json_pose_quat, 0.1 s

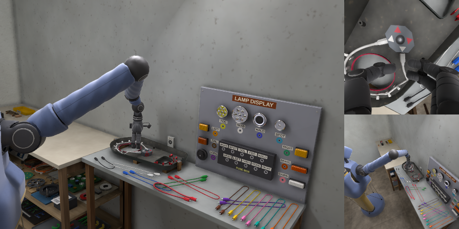R 564 -756 82, 0 1 -100, -98 22 0, 23, tips 0 -24 158, 15 22 160, -15 22 160. Base. Camera -1272 -596 832, 94 -19 -28, -19 -98 4
{"arm": {"position": [0.564, -0.756, 0.082], "rotation": [0.004, -0.624, 0.781, 0.003], "gripper": 0.023, "thumb": [0.000, -0.024, 0.158], "index": [0.015, 0.022, 0.160], "middle": [-0.015, 0.022, 0.160]}, "base": [0.000, 0.000, 0.000]}

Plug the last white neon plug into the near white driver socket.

{"arm": {"position": [0.562, -0.754, 0.070], "rotation": [0.003, -0.637, 0.771, 0.004], "thumb": [0.000, -0.024, 0.159]}}
